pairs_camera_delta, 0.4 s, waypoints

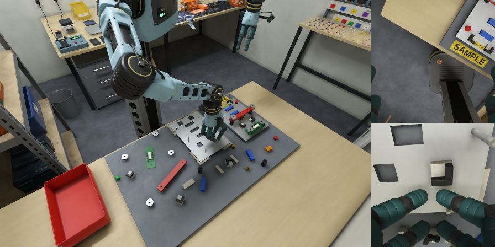R 124 58 809, 13 79 59, 85 -40 35, 7, tips 19 -13 128, 19 11 127, -19 11 127, -19 -11 127. L 286 -391 882, 1 66 75, -42 68 -60, 112, tips 19 66 131, 19 -66 131, -19 -66 131, -19 66 131. Base. Camera 716, -1 -66 -75

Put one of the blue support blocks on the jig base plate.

R: position x=-37 y=+88 z=-85 rotation rx=+8.5 ry=+15.0 rz=+20.7 grip=+18 thumb thumb_x=+0 thumb_y=-8 thumb_z=+4 index index_x=+0 index_y=+10 index_z=+4 middle middle_x=+0 middle_y=+10 middle_z=+4 ring ring_x=+0 ring_y=-10 ring_z=+4 | L: position x=+0 y=+0 z=-1 rotation rx=+0.0 ry=+0.1 rz=-0.1
